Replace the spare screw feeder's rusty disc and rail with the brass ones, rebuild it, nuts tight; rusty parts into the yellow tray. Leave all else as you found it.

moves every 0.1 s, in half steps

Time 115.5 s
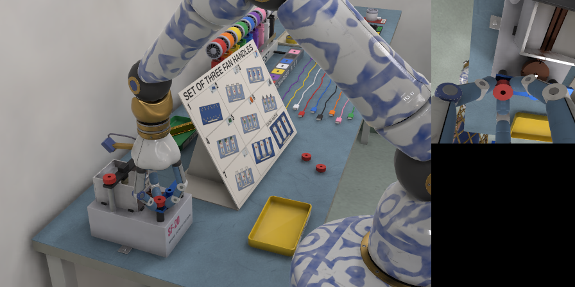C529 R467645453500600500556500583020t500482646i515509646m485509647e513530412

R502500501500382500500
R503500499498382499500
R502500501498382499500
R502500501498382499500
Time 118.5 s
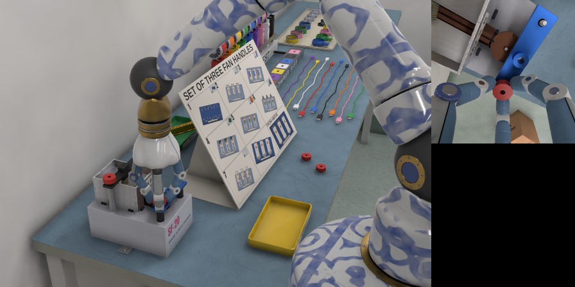C529 R468645453500600500591500459022t500481647i516509646m483509647e534536451

R500500500500510500500t500498500i501501500m499501500
R500500500500548500500t500498500i502501500m498501500
R500500500500588500500t500497500i502501500
R500500500500612500500
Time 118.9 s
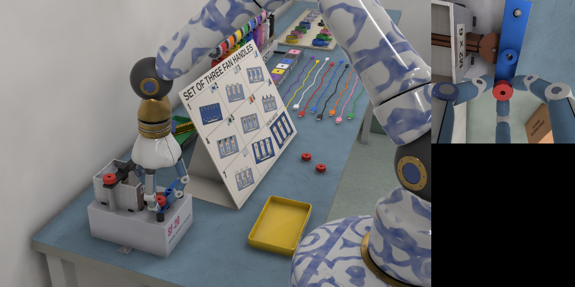C529 R468645453500600500566500425027t500478647i518511646m481510647e533534448

R500500500500618500500t500499500m498501500
R500500500500618500500m499501499
R501500498500618500500i501500500
R500500500500618500500
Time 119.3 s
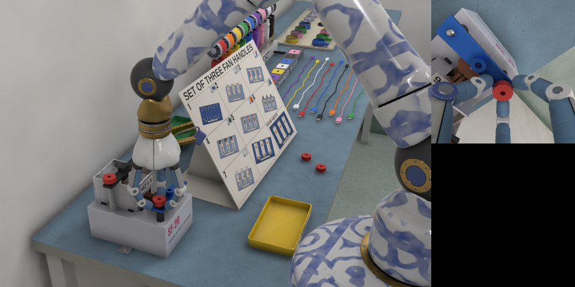C529 R468645453500600500487500401029t500477647i519511646m480511646e529531441

R500500500501618498500
R500498500501618498500
R500500500500618500500
R500500500502618501500
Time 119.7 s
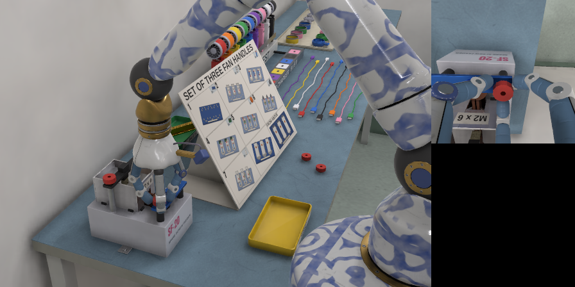C529 R467645453500600500417500444030t500477647i519511646m480511646e526529435

R500500500502618501500
R500498500500618500500
R502500501500618500500
R500500500500618500500
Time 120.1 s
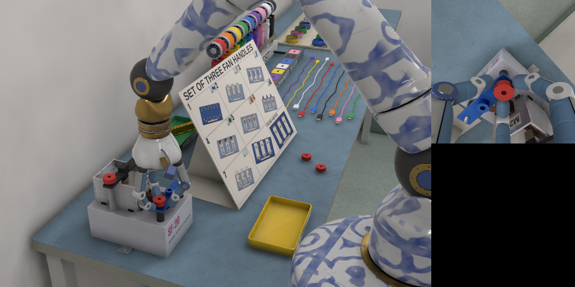C529 R467645453500600500403500526030t500477647i519511646m480511646e522528428

R500500500500618500500
R500498500500618500500
R500500500503616499500
R501500498503618499500
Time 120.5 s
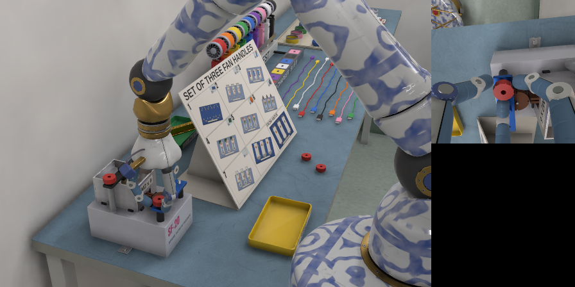C529 R467645453500600500455500589030t500477647i519511646m480511646e519528422

R501500498502618501500
R500500500502618501500
R502500501502618501500
R500500500502618501500
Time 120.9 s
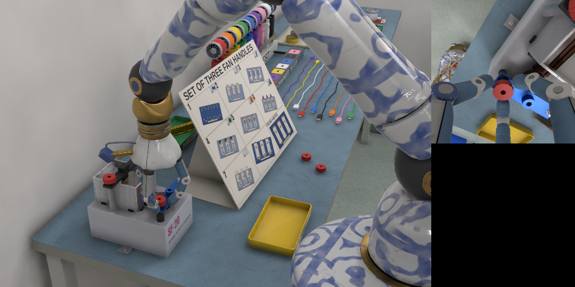C529 R467645452500600500538500592030t500477647i519511646m480511646e515529415

R500498500502618501500
R500498500502618501500
R500500500502618501500
R500500500502618501500
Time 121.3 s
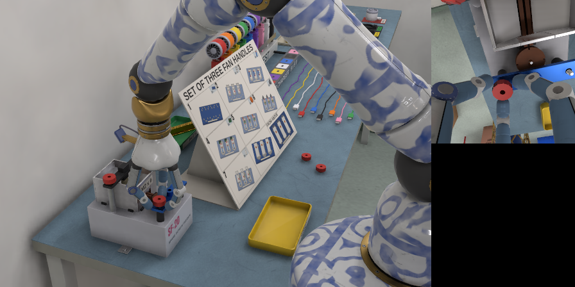C529 R467645453500600500595500532030t500477647i519511646m480511646e511531408

R500500500502618501500
R501500498502616501500
R500500500502610501500
R500500500500570500500
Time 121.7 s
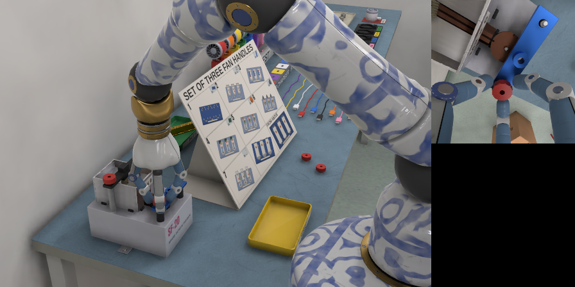C529 R467645452500600500589500455030t500477647i519511646m480511646e507534401

R500500500500528500500
hold
hold
R500498500t500503500i498499500m502499500
R500496500t500506500i496498500m504498500
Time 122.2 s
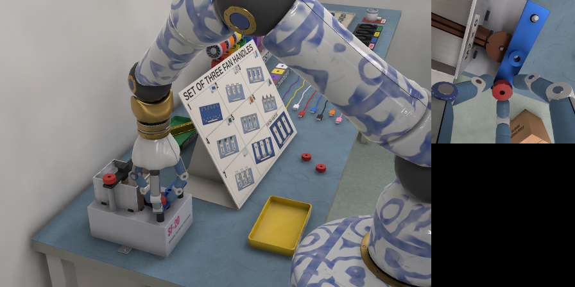C529 R467645452500600500587500450029t500478647i519511646m480511646e507535400

R500496500500498500500
Rt500501499i496498500m504498500
Rt500500499i500500501m504498500
R500500500500492500500t500507497i494497497m506497497
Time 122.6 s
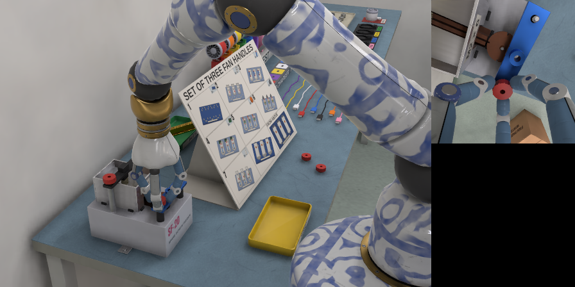C529 R467645452500600500587500451023t500480647i517510647m483510647e507535400

R500500500500454500500t500513495i488493493m512493493
R500500500498410499500t500513495i487492493
R500498500498388499500t500512495m512493493
R500498500498382499500t500513494i486491492m513493493
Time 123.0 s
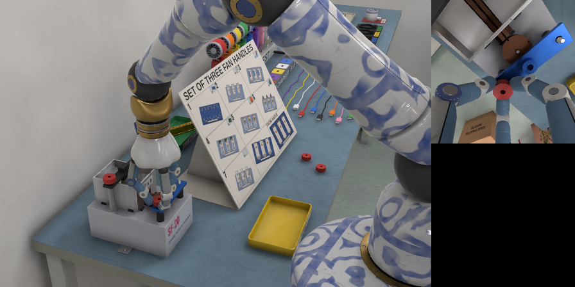C529 R467645452500600500600500501020t500482646i515510646m484509646e509533405

R500498500498382499500t500514494i485489491m516492492
R502498501498382499500t500515493i484489490m516491491
R502498501498382499500
R502500501498382499500
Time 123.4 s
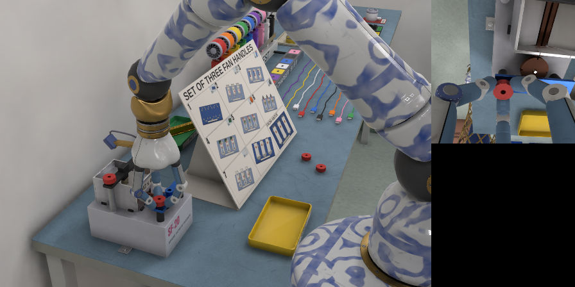C529 R467645452501600500565499576020t500482646i515510646m485509646e513530411

R502498501497382501500
R503498499497382501500
R502500501498382499500
R500500500500382500500
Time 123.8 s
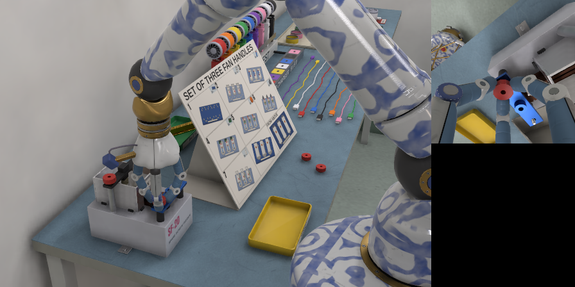C529 R467645453500600500486500599020t500482646i515510646m485509646e517528418

R500498500498382499500
R502498501498382499500
R502500501498382499500t500514494i485488491m517491491
R502500501500382500500
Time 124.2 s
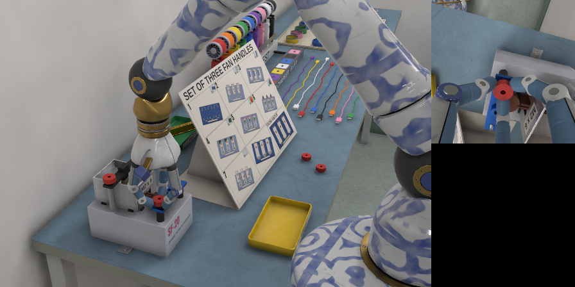C529 R467644453500600500416500554020t500483646i515510646m484509646e521528425

R500500500500382500500
R500498500498382499500
R500500500498382499500
R500500500500382500500
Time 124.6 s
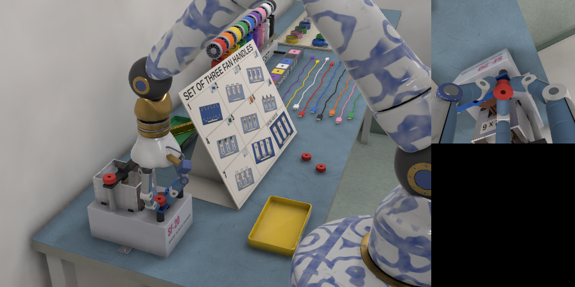C529 R467644453500600500401500483020t500482647i515509646m485509646e524528431

R501500498500382500500
R500500500498382499500
R502500501498382499500
R500500500500382500500
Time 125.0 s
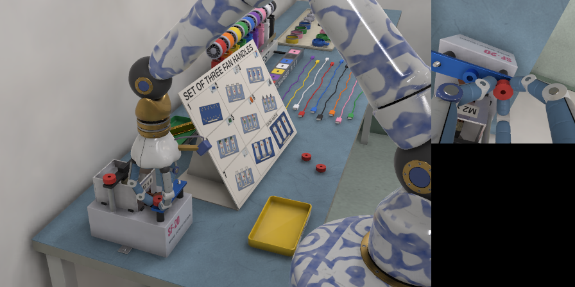C529 R467644453500600500457500410020t500482647i515509646m485509646e527530438

R500500500499382502500
R500500500498382499500
R500500500500382500500
R500500500500382500500
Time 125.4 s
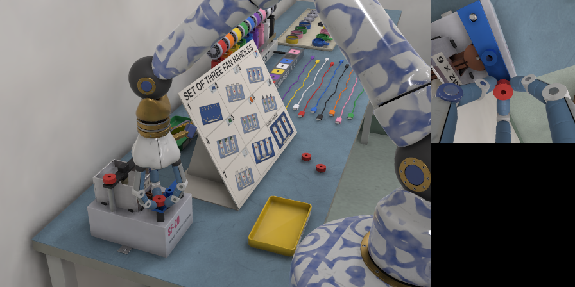C529 R467644453500600500539500408020t500482647i515509646m485509646e531532444

R502498501499382502500
R500500500498390499500
R500500500500428500500
R500500500
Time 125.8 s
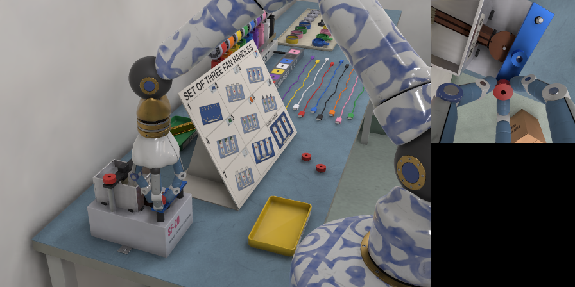C529 R467644453500600500590500457020t500482647i515509646m485509646e534536450

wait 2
Rt500507497i492493496m509495496
Rt500499500i499500500m501500500
Ri501500500m499500500
R500500500500508500500t500499500i501501500m499501500
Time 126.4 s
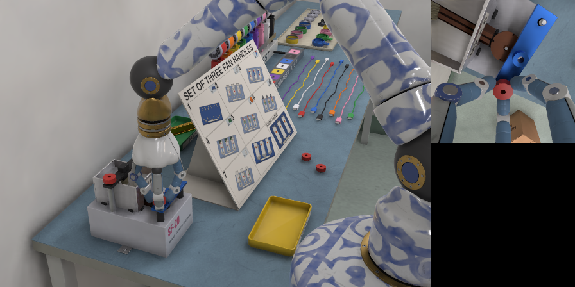C529 R467644453500600500591500459022t500481647i516510647m484510647e534535450

R500500500500548500500t500498500i502501500m498501500
R500500500500592500500t500497500i502501500m498501500
R501500498500616500500i502501499m498501499
R500500500500620500500t500498499
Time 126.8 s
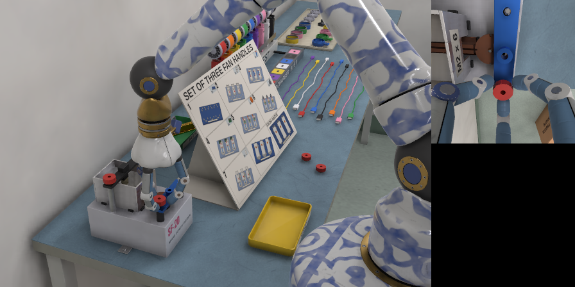C529 R468644453500600500556500417027t500478647i518511646m482511646e532533446

R500500500500620500500i501500500m499500500
R500498500500620500500
R500500500500622500500i501500501
R500500500500622500500
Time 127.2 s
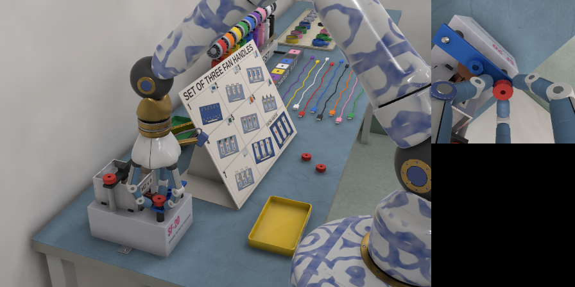C529 R467644453500600500484500401029t500477646i519511646m481511646e528530439

R500500500500620500500
R500498500501620498500
R500498500501620498500
R500500500500620500500
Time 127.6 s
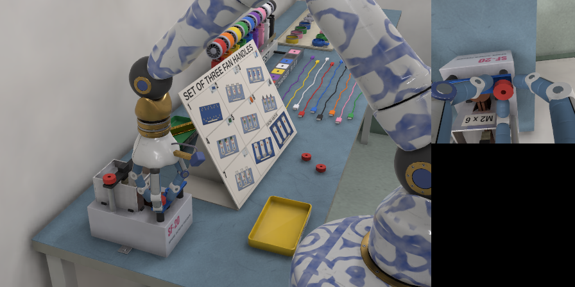C529 R467644453500600500409500458030t500477646i520511647m481511646e525528432

R500500500502620501500
R500500500502622501500
R500500500500622500500
R500500500500620500500
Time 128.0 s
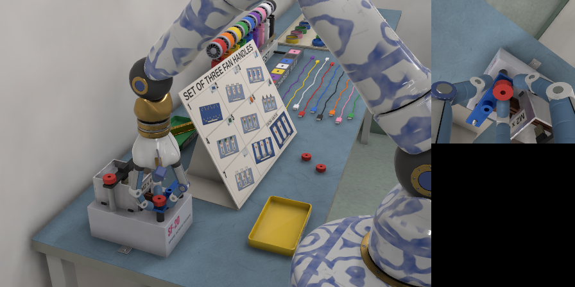C529 R467644453500600500410500543030t500477646i520511647m481511646e521528426

R502500501502620501500
R501500498502620501500
R501498498500620500500
R500500500500620500500
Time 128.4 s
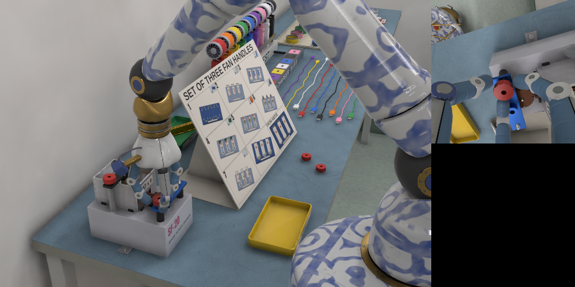C529 R467644452500600500464500593030t500477646i520511647m481511646e518528419

R499500502502622501500
R500500500502622501500
R501500498502620501500
R500500500502620501500
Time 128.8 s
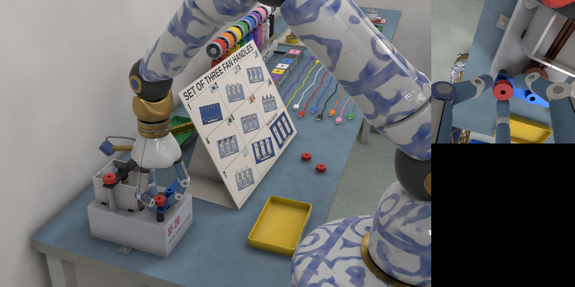C529 R467645452500600500558500582030t500477646i520511647m481511646e514529412

R500498500502620501500
R500500500500620500500
R502500501500620500500
R500500500502614501500
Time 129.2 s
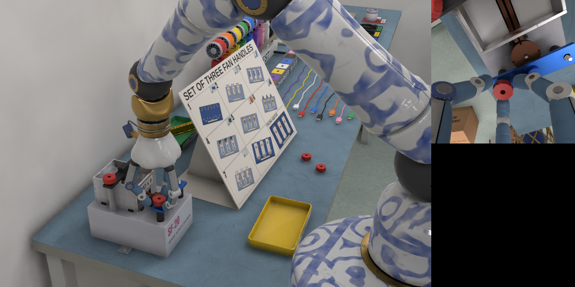C529 R467645452500600499600500509030t500477646i520511647m481511646e510532406

R500498500502574501500
hold
R502500501
hold
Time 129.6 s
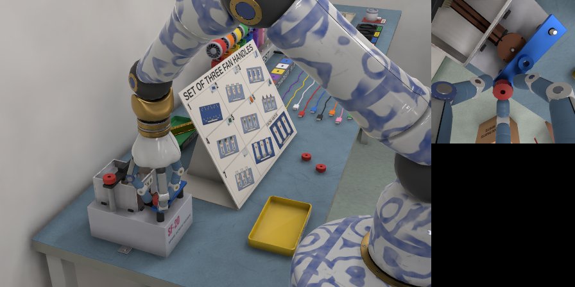C529 R467644453500600500597500476030t500477646i520511647m481511646e509533403

Rt500502500i497499500m502499500
R500500500t500504500i495497500m504498500
hold
Rt500504501i495497500m504498500
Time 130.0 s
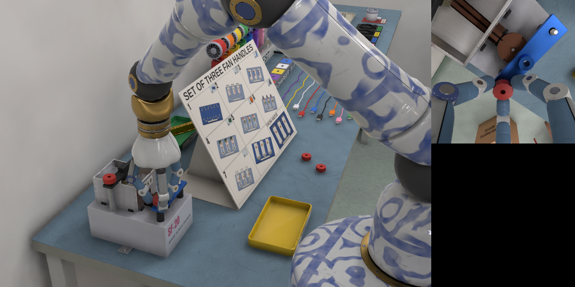C529 R467645452500600500597500477025t500479646i517510647m483510647e509533403

Rt500501500i497498499m503498499
Rt500506497i490494494m509495495
R500502500500492500500t500511494i484491490m516491491
R500502500498452499500t500513493i482490489m517490490
R500500500499410497500
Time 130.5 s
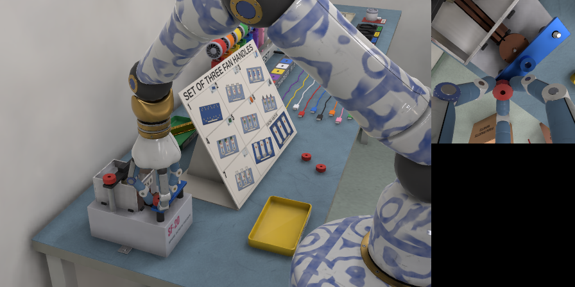C529 R467645452500600500599500490020t500481646i515509646m484509646e509533404

R500498500498388499500
R500498500500384500500i484490491m517492491
R500500500500382500500
R500498500498382499500
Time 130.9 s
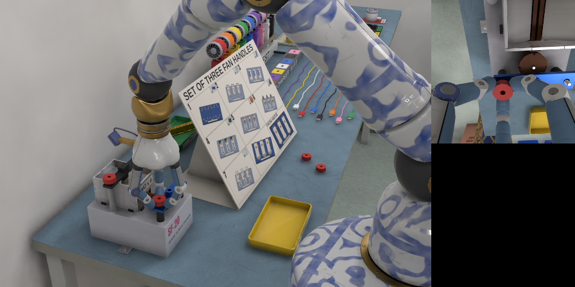C529 R467645453500600501575500566020t500482645i515509646m485509646e513530410

R500498500498380499500
R500498500498382499500
R500498500498382499500
R500500500498382499500
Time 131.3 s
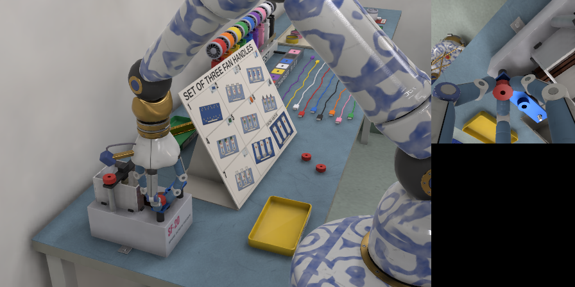C529 R467645453500600500500500600020t500482645i515509646m485509646e516529417

R500500500498382499500
R500498500498382499500
R500498500498382499500
R503498499498382499500
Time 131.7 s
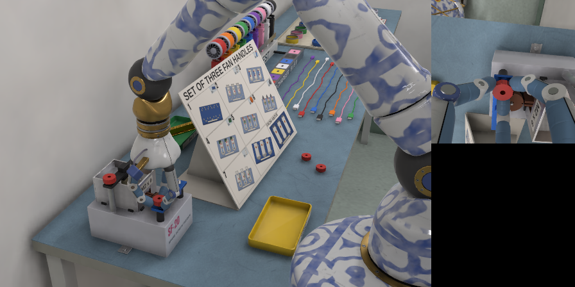C529 R467644453500600500425500566020t500482645i515509646m485509646e520528423

R503498499498382499500
R502500501498382499500
R502498501498382499500
R500498500500382500500
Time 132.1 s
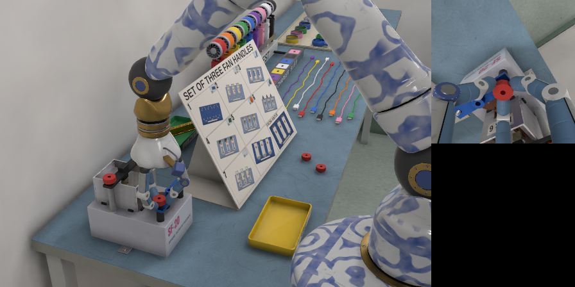C529 R467644453500600500401500487020t500482645i515509646m485509646e523528430

R500498500500382500500
R502498501498382499500
R502498501498382499500
R502498501500382500500
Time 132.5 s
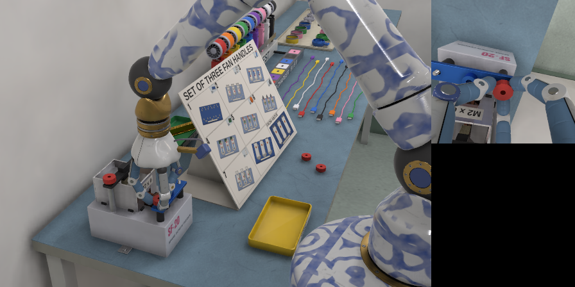C529 R467644453500600500445500417020t500482645i515509646m485509646e527529437

R502498501500382500500
R500498500500382500500
R500498500500382500500
R502498501500382500500
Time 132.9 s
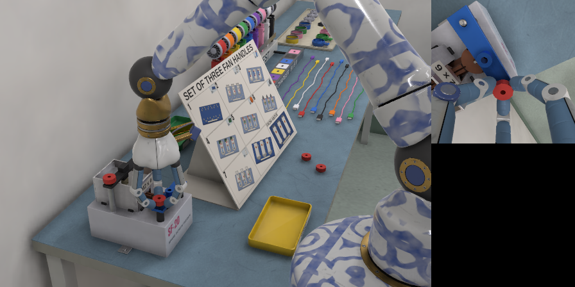C529 R467644453500600500526500403020t500482645i515509646m485509646e530532443

R500498500498382499500t500511495i483490490m516490491
R500498500498382499500
R500498500499382502500
R500498500499390502500
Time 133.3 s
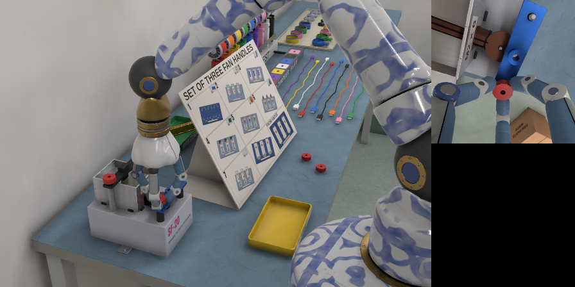C529 R467644453500600500590500456020t500482645i515509646m485509646e534535450

R500494500500428500500
R500496500500472500500
hold
hold
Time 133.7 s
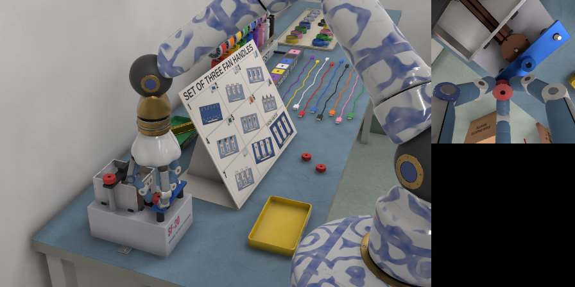C529 R467643453500600500599500486020t500481645i515509646m485509646e536537453

hold
R507486504500508500500t500510496i486492493m513492493
R518474512500520500500t500508497i488493494m512493494
R541474529500540500500t500507497i489494495m510494495
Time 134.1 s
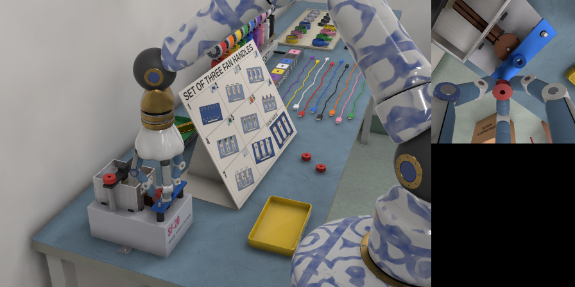C529 R470640455500600500597500477020t500481646i516508646m485509646e537535452

R564482546500558500500t500507497i490495495m509495495
R581488557500572500500t500506498m508495496
R589494562500578500500i491496495
R592498565500582500500i491496496
